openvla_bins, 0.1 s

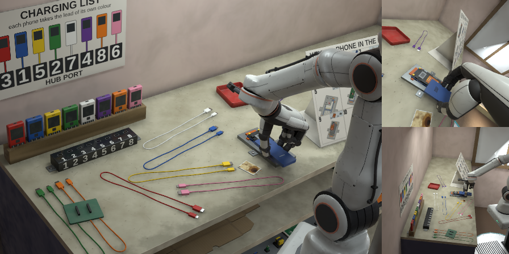R 244 63 1852, -8 80 59, 79 -31 52, 45, tips 21 36 177, 34 103 178, 9 103 178, -14 61 80, -31 59 72. Camera 1139, 8 -82 -57

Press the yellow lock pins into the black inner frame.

125 130 126 126 128 128 56 128 128 128 128 128 128 128 128 128 128 128 128 128 128 128
